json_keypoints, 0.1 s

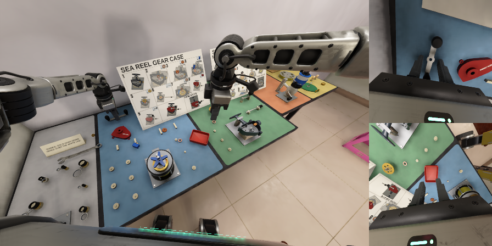R 441 -79 982, 0 0 -100, -100 2 0, 28. L 551 406 819, 0 0 -100, -84 -54 0, 36. Base. Head 4 50. Camera 117 5 1307, 64 5 -77, 7 -100 0
{"right": {"points": [440.6, -78.6, 1102.3, 464.7, -79.1, 982.3, 417.1, -78.2, 982.2]}, "left": {"points": [551.3, 406.1, 939.0, 527.4, 391.0, 819.1, 574.5, 421.0, 819.0]}, "base": [0.0, 0.0, 0.000], "head": [0.071, 0.874]}

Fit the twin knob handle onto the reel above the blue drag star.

{"right": {"points": [440.6, -78.7, 1102.0, 464.7, -79.2, 982.1, 417.1, -78.3, 982.0]}, "left": {"points": [551.2, 404.9, 934.0, 527.5, 390.0, 814.1, 574.6, 419.9, 814.0]}}
